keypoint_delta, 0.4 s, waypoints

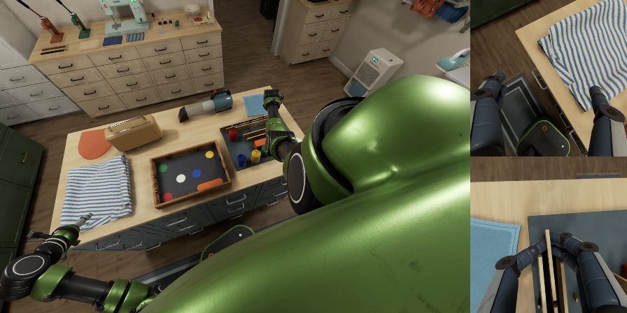R 259 801 762, 42 91 3, 32 -12 -94, 0, tips 0 -9 144, 12 7 146, -12 7 146. L -602 688 46, -48 86 15, 29 -1 96, 126, tips 0 75 145, 12 -74 147, -12 -74 147. Base. Head -34 60. Camera 845, 0 87 49, 100 0 0

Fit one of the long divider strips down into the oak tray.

R500461500t500517492i500486493m500487494 L500500499502499501500500502 B500500500 E500500
